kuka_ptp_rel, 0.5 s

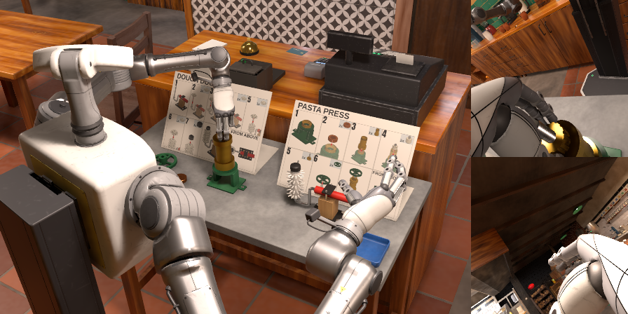R joints -33 53 37 127 -113 1 -110, 452 -436 447, 79 62 2, 55 -71 43, 104, tips 9 -10 133, 25 112 135, 7 113 135, -11 113 131. L joints 70 51 -62 80 120 -90 -86, 636 218 213, 0 2 -100, 62 78 1, 41, tips 14 -21 134, 26 -79 135, 7 -79 135, -11 -46 61. Torso joints 809. Base. Camera -427 -936 1174, 57 59 -56, 69 -72 -6

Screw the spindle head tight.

R: PTP_REL {A1 0.02, A2 0.16, A3 0.13, A4 -0.06, A5 -1.87, A6 0.11, A7 2.08}
L: PTP_REL {A1 -4.71, A2 14.21, A3 -5.23, A4 24.53, A5 -20.60, A6 37.42, A7 59.25}
L: GRIP(48.5)
L: SET_thumb({thumb_x 0.5, thumb_y 0.0, thumb_z 0.1})
L: SET_middle({middle_x 0.0, middle_y -1.1, middle_z 0.0})
L: SET_ring({ring_x 0.0, ring_y 1.5, ring_z 7.5})
